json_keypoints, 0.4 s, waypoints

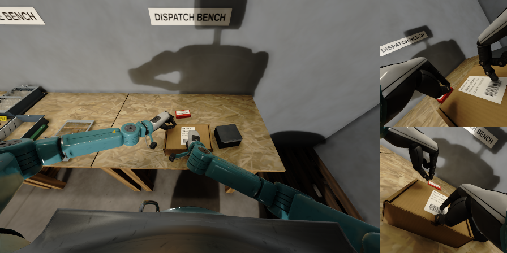R 422 23 109, 26 20 -94, 96 -11 25, 7, tips 15 31 124, 15 62 125, 6 44 74. L 509 104 144, 37 -44 -82, -74 40 -55, 0, tips 15 -38 123, 18 -49 125, 7 -44 68. Base. Head 2 51. Camera 98 3 643, 63 3 -78, 4 -100 0
{"right": {"points": [390.2, -1.2, 221.7, 409.0, 24.6, 105.3, 434.7, 21.6, 111.8], "thumb": [15.3, 31.1, 124.3], "index": [15.5, 61.9, 125.4], "middle": [5.9, 43.7, 73.9]}, "left": {"points": [465.0, 156.6, 241.9, 501.6, 107.6, 138.2, 516.3, 99.5, 149.1], "thumb": [14.7, -37.6, 123.4], "index": [18.3, -49.0, 124.9], "middle": [6.5, -43.5, 68.2]}, "base": [0.0, 0.0, 0.000], "head": [0.041, 0.895]}

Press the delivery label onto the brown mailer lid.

{"right": {"points": [375.3, -5.9, 225.5, 394.6, 19.8, 109.1, 420.1, 16.8, 115.7], "thumb": [15.1, 31.4, 124.3], "index": [15.5, 61.4, 125.3], "middle": [5.7, 43.9, 74.0]}, "left": {"points": [464.9, 156.6, 242.0, 501.5, 107.5, 138.3, 516.2, 99.5, 149.2], "thumb": [14.7, -40.9, 122.3], "index": [17.9, -51.0, 124.9], "middle": [6.5, -43.5, 68.6]}}
